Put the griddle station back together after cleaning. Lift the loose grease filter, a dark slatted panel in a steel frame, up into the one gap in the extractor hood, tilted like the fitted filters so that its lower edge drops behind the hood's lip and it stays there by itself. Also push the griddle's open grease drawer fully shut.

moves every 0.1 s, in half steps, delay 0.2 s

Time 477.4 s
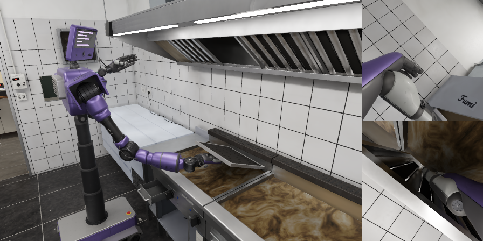C518 R581681648561431539557573538052t597682630i547753668m508769678r469753672l429718645e395683628 L364533872594485469476534409168t526519716i537318718m507317719r478316713l451319680e245671845

R485458485509498485500m498492509r500498502
R487462487
R489468491m499489511
hold
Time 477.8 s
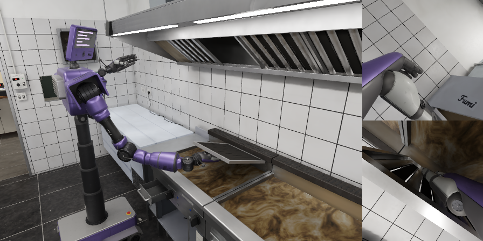C518 R577674645559428537559570540053t597682630i547751669m508770677r469755669l429718645e390685628 L364533872594485469476534409168t526519716i537318718m507317719r478316713l451319680e245671845

Ri499496505m499488512
Ri499495505r500501499
R500490502r500502498
hold
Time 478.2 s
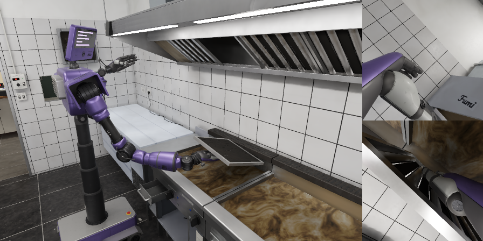C518 R576672644559428536560569541049t597683629i547751669m507765682r469752673l429718645e390685627 L364533872594485469476534409168t526519716i537318718m507317719r478316713l451319680e245671845

Rt500499502m500494507
R500488502505498488500i499496505
Rt501498502m500495506
R498488506t503497502m500497504
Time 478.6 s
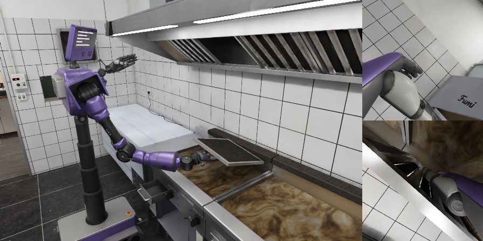C518 R576672644559427536560569541049t597683629i547750670m507765682r469754671l429718645e390686628 L364533872594485469476534409168t526519716i537318718m507317719r478316713l451319680e245671845

R497488510503498488500t502498502i500498503m501498503
R491488517499498488500t501498502m500498502
R488486521497498488500i499498502m500497503
R484484525495498488500t499499502i499498502m500497503
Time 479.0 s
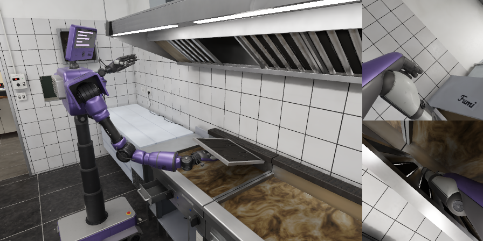C518 R575671644558427536560569541050t598681630i547750671m507765682r469754671l429718645e389686628 L364533872594485469476534409168t526519716i537318718m507317719r478316713l451319680e245671845

R484484527493498487500t499500502m500497502
R484484527493498489500t498500501e528486528
R488484525495498490500t499500501m500496503
R496488522497496492500
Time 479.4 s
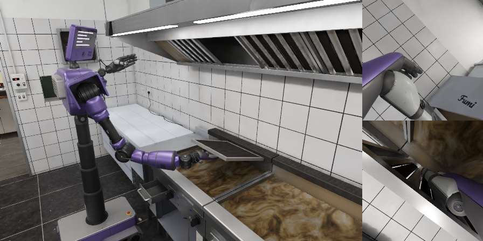C518 R572670650556428541563569535052t598681631i547751669m508768679r469754671l429718645e386687630 L364533872594485469476534409168t526519716i537318718m507317719r478316713l451319680e245671845

R503488518499496492500m499495506r500499500
R513492515t501500500m499494507
R521496516504498494500r500499500
R525500516506498496500m500495506
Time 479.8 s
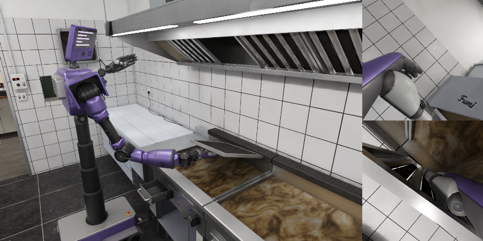C518 R572669653556430544562571532052t597682631i547751669m508768678r469754670l429718645e386687630 L364533871594485469476534409168t526519716i537318718m507317719r478316713l451319680e245671844

R527500516508498495500t502499500
R527500514508496497500t499500500i500498502m500496505
R529498514508498497500t501499499m500497505r500500501
R529498512506498498500t499500499m500497504
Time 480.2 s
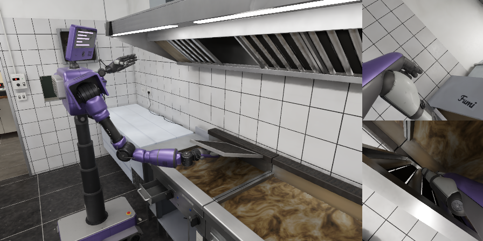C518 R576671655558431543561572533052t598681631i546750670m507768679r469753670l429718645e390685631 L364533872594485469476534409168t526519716i537318718m507317719r478316713l451319680e245671844

R529500514506498500500r500498503
R527500512i501499501m501494506r500498503
R527500514504500500500i501500500m500498502
R527498514504500502500t501500500m500497503
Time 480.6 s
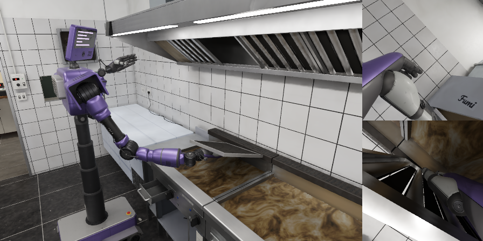C518 R583673657559431542559572536051t597681630i546749671m507768680r469754670l429718645e397682632 L364533872594485469476534409168t526519716i537318718m507317719r478316713l451319680e245671845

R527498514506500502500i500501499m500498502
R527500512506500502500i500502498e560460521
R525500512504500504500r500498502l500498502e558462521
R525498514504502504500m500498502e554462520
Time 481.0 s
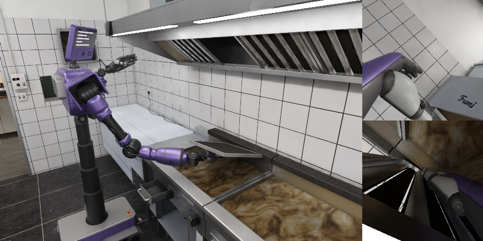C518 R589675659561431540558573537051t598681630i547750671m508767679r469755669l429719645e403678633 L364533872594485470476534409168t526519716i537318718m507317719r478316713l451319680e245671844

R523498514504504504500m500499501r500497503l500499501
R523500514506504504500t499501501l501497503
R523500512506504505500r500497504l501496504
R523500512506504505500l501495505
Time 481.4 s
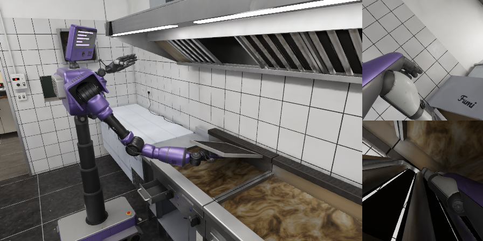C518 R593677661562432539556573538052t598681630i547751669m508767680r469755669l429718645e406676634 L364533872594485470476534409168t526519716i537318718m507317719r478316713l451319680e245671844

R525498512506504505500m501500500l501495505
R525498512506504505500m500500499
R523498510507506507500m500501499r500498502l500495505
R521496510507506507500t499500500r500499501l500497504
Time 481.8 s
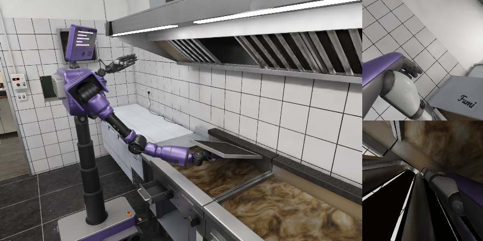C518 R598679663563433538555574539051t598682630i547751669m508767680r469754671l430716647e412672635 L364533872594485470476534409168t526519716i537318718m507317719r478316713l451319680e245671844

R519494511507506507500m500501499r500499501
R515494507r500499501
R510494505t499501500l500495506
Rt498501500
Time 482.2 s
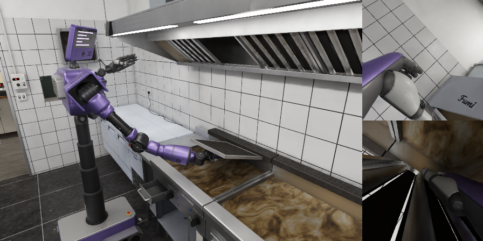C518 R603681664565434537553575540052t597682630i547751669m508768679r469753671l430715648e416669635 L364533872594485470476534409168t526519716i537318718m507317719r478316713l451319680e245671844

Rt499501500r500499500
hold
Rt501500500l500497504
R500488504504506504500t501499500r500501499
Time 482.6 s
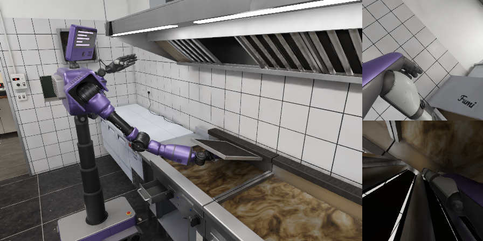C518 R604681665566434536553575540051t596682630i547751669m508768678r469752672l430714650e417668635 L364533871594485469476534409168t526519716i537318718m507317719r478316713l451319680e245671844

Rt502499499
Rt496502500r500501499l500497503
Rt496502500r500501500l500498502
Rt499500500
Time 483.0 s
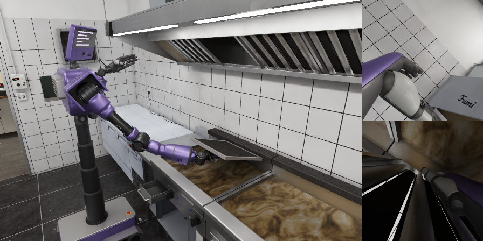C518 R604681665566434536552575541053t600680630i547751669m508768678r469753671l430714650e417668635 L364533871594485469476534409168t526519716i537318718m507317719r478316713l451319680e245671844

Rt496501500
R502492504t500500501
R504492506t499500501l501499501
R507494507t501500500
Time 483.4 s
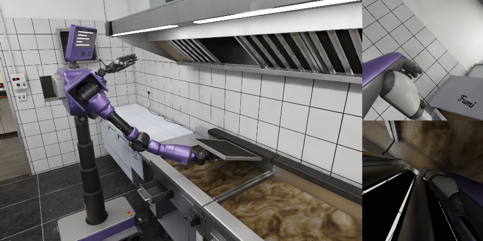C518 R604681665566434535553575541051t596682630i547751669m508768678r469754671l430714650e417668636 L364533871594485469476534409168t526519716i537318718m507317719r478316713l451319680e245671844

R509494509t498501500
R509496511
R509494511t497501500
R509494509t499500500
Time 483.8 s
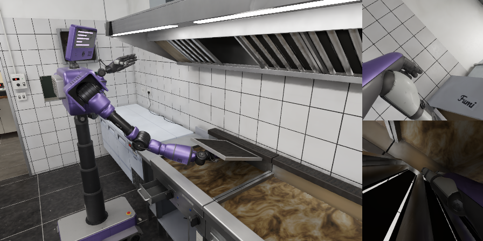C518 R605682665566433534553574541051t597682630i547751669m508768678r469754671l431715649e419666636 L364533872594485470476534409168t526519716i537318718m507317719r478316713l451319680e245671844

R504494506t502499500l499499501
R498494502500502502500
R492494499502500500500t503499500
R488496495502500498500
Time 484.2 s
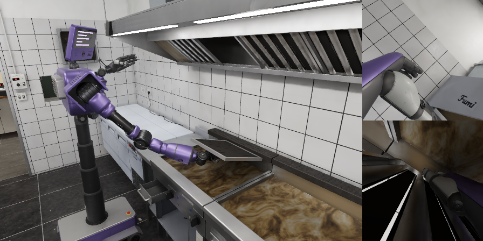C518 R607682666566433534554574541051t595683630i547751669m508768678r469754671l431715649e421664637 L364533872594485470476534409168t526519716i537318718m507317719r478316713l451319680e245671844

R483494493502500498500
R479494490500500500500
R477494490500500502500
R475492488
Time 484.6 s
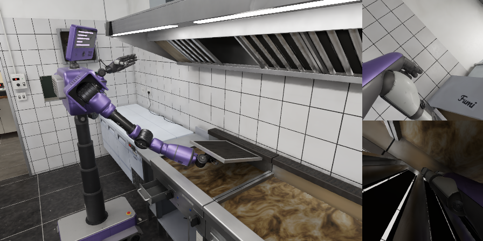C518 R604683665562428532558569543052t598682630i547751669m508768678r469754671l430715649e422663636 L364533872594485469476534409168t526519716i537318718m507317719r478316713l451319680e245671844

R475488488498498504500t499500500
R475484486500500502500
R475480488500500500500
R475474492500500500500e499500510
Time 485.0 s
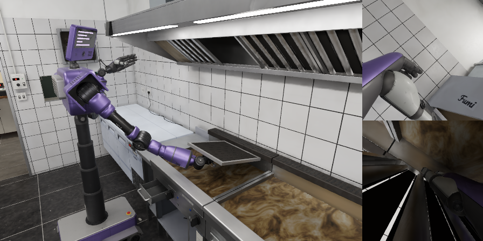C518 R599683662560426531559567544052t597682630i547751669m508768678r469754671l430715649e417668636 L364533872594485469476534409168t526519716i537318718m507317719r478316713l451319680e245671844

R475466492502500500500
R473460494502500500500
R476460496502500500500
R480466496502500498500
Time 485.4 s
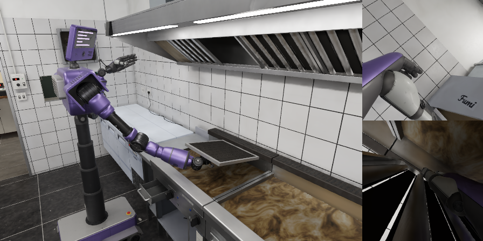C518 R594680660558424530561565545052t597682630i547751669m508768678r469754671l430715649e413671638 L364533872594485469476534409168t526519716i537318718m507317719r478316713l451319680e245671845

R486474497t500501500
R490480499
R494484500l499498502
R496486500498500504500
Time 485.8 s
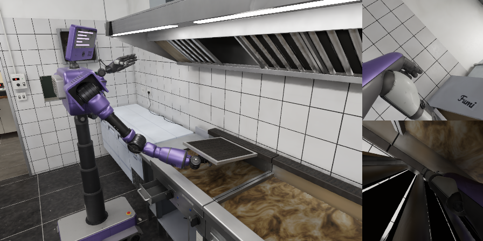C518 R590675659556422528563562547052t597682630i547751669m508768678r469754671l430715649e408674640 L364533872594485469476534409168t526519716i537318718m507317719r478316713l451319680e245671845

hold
Rl500499502
hold
hold
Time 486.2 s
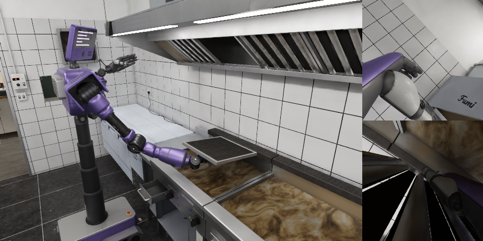C518 R589674659555421528564561547051t597682630i547751669m508768678r469754671l430715649e408674640 L364533872594485469476534409168t526519716i537318718m507317719r478316713l451319680e245671845

Rl500499501
Rt499500501l500500499
Rl500500499
Rt500499501l500499502 L494496498
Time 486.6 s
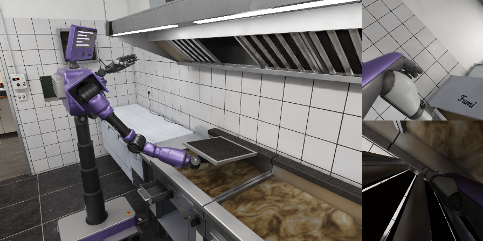C518 R589674659554421528564560547051t597682630i547751669m508768678r469754671l430715649e408674640 L364533872594485469476534409168t526519716i537318718m507317719r478316713l451319680e245671844

R498480500t499500500r500501499l501498503e513484481 L492488499e514488501
R498464500t501499500r500501499l501497504e509474461 L492472499e514474499
R500446500t501500499r500499500l500496504e508462453 L492454499e516458503
R498438500l499499501e506460453 L492444499e519448511
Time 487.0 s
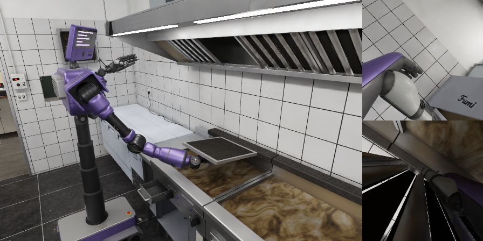C518 R589673659554421527564560547052t596682631i547751669m508768678r469754670l430716648e408674639 L364533872594485469476533409168t526519716i537318718m507317719r478316713l451319680e245670845

R498442500e509458459 L494448498e519450509
R498448502497498508500l500499501e511454465 L494454500e516456503
R498450500l500499501e518450470 L492456501e516460499
R498450500e518448474 L492456499e516460499
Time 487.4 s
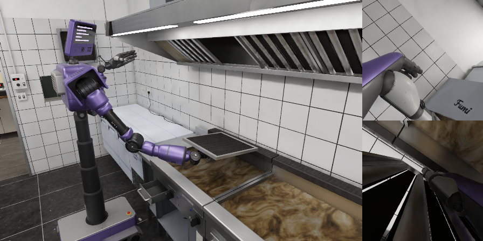C518 R589662659555421527564560547052t597682630i547751669m508768678r469753670l430716649e406665630 L364521872594485469476533409168t526519716i537318718m507317719r478316713l451319680e246658846

R498450500l500498501e520448474 L492458499e516460497
R498454500e522446476 L492464499e513464493
R498468500l500498502e524448480 L494476498e509474487
Rl500497503e523466484 Le511488489
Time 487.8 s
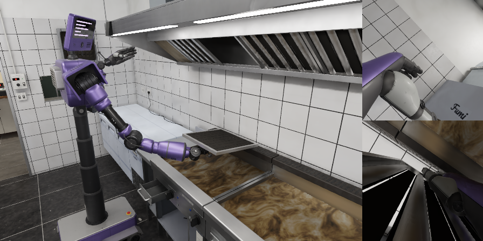C518 R589654659554420527565560547052t597682630i547751669m508768678r469753670l430716648e406659626 L364514872594485469476534409168t526519716i537318718m507317719r478316713l451319680e246652846

Rl500497504 L494498500
hold
Rt499500500l499499502
hold
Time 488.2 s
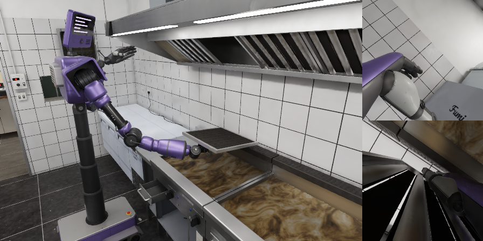C518 R589652658555421527564560547052t597682630i547751669m508768678r469753670l430714649e406655623 L364511872594485470476534409168t526519716i537318718m507317719r478316713l451319680e245649844

hold
Rt498501501
hold
R498486502t500500501l500499501
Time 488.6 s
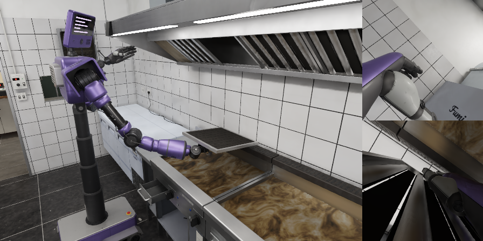C518 R589651658554421527564560547051t596682630i547751669m508768678r469753670l430715650e406655623 L364511872594485469476534409168t526519716i537318718m507317719r478316713l451319680e245649844

R496478502t502499500
R494466500t499500500
R490452501t500500499
R486436501
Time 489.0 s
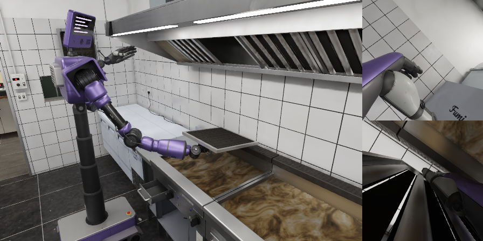C518 R589650658554421527564560547052t597682631i547751669m508768678r469753670l430715649e405655623 L364511872594485469476534409168t526519716i537318718m507317719r478316713l451319680e245649844

R484420501t502499500
R480404500498500504500t501500500
R478394500
R476388500498500502500
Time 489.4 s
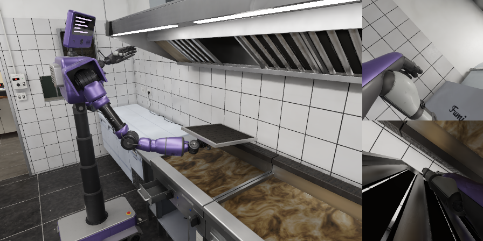C518 R587640658556421527564561547051t596682630i547751669m508768678r469753670l430715649e400658619 L364511872594485469476534409168t526519716i537318718m507317719r478316713l451319680e245649844

R476386498
R476386498
R476386496
R478388498
